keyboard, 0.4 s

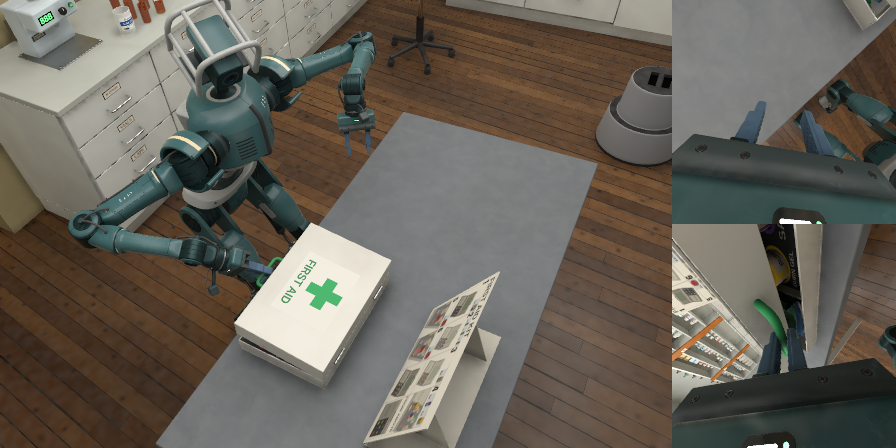R -286 1232 952, 81 58 8, -57 76 33, 10. L -17 1159 1354, 3 95 -31, -100 1 -8, 49. Base. Camera 1343, -6 74 67, 100 8 0

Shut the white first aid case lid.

R> a3 f17 w2 x1
